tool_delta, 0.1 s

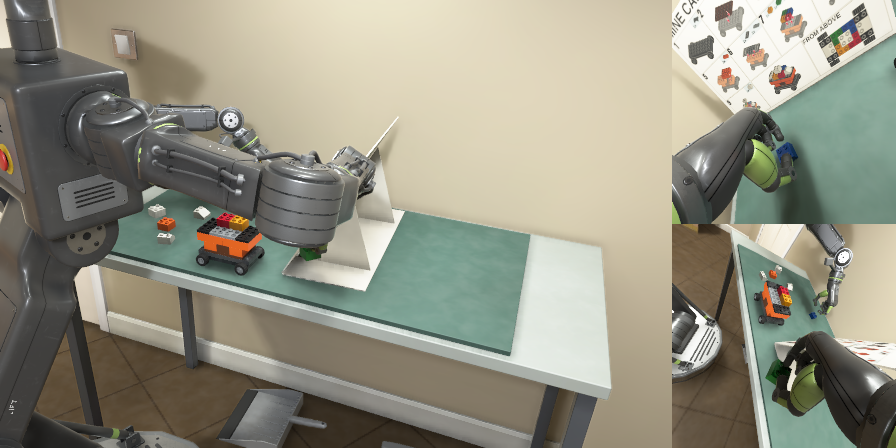R -26 540 954, 1 100 1, -51 0 86, 7, tips 18 32 106, 18 63 108, 7 45 63, -10 43 56, -22 42 51. L -150 630 1384, 0 100 -1, -98 0 17, 11, tips 17 -28 107, 17 -66 108, 6 -44 74, -9 -40 66, -21 -39 59. Base. Camera 693, 2 45 89, 100 -4 0

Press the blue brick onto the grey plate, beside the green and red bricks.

R526540496500501482493t500507497i501493496m500500501r500501500l500500500 L481500509500499498499t500499500i500500500m500500500r500500500l500500500 B500500500
